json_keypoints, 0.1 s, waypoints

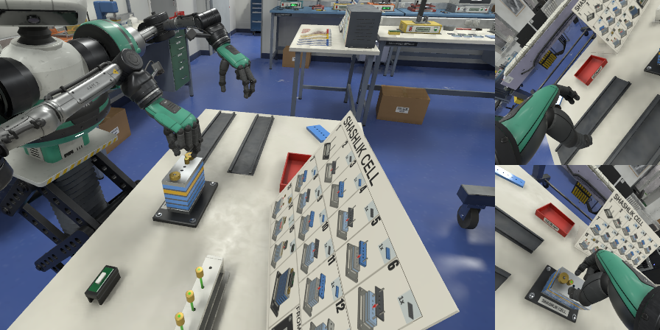R 418 2 137, 0 -1 -100, 99 13 0, 15, tips 15 26 124, 15 68 125, 7 44 74, -10 41 66, -21 39 59. L 414 322 183, 1 -1 -100, -98 20 -1, 77, tips 15 -1 124, 24 -93 126, 6 -93 125, -10 -40 66, -21 -39 60. Base. Camera 777 -516 496, -30 78 -54, 93 36 0
{"right": {"points": [418.1, 2.6, 257.2, 401.1, -0.4, 137.1, 435.9, 4.3, 137.2], "thumb": [14.9, 25.9, 124.5], "index": [14.8, 68.1, 125.3], "middle": [6.7, 43.9, 74.2], "ring": [-10.2, 40.7, 66.3], "little": [-21.2, 39.3, 59.3]}, "left": {"points": [413.0, 323.7, 303.2, 366.5, 332.3, 182.8, 461.2, 312.7, 183.6], "thumb": [15.2, -1.0, 124.2], "index": [23.8, -93.0, 125.6], "middle": [5.8, -92.6, 125.3], "ring": [-9.8, -39.8, 66.3], "little": [-21.5, -39.3, 59.9]}, "base": [0.0, 0.0, 0.000]}

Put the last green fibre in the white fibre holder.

{"right": {"points": [418.4, 1.2, 242.3, 405.4, -0.6, 122.3, 432.0, 3.0, 122.3], "thumb": [14.9, 30.9, 124.5], "index": [14.8, 63.1, 125.3], "middle": [6.6, 44.0, 74.5], "little": [-21.7, 39.1, 59.6]}, "left": {"points": [413.2, 323.1, 303.4, 366.4, 331.2, 183.0, 461.7, 312.8, 183.9], "thumb": [15.3, -0.9, 124.2], "middle": [5.8, -92.4, 125.3], "ring": [-9.9, -40.0, 66.0], "little": [-20.6, -39.1, 59.4]}, "base": [0.1, 0.5, 0.001]}
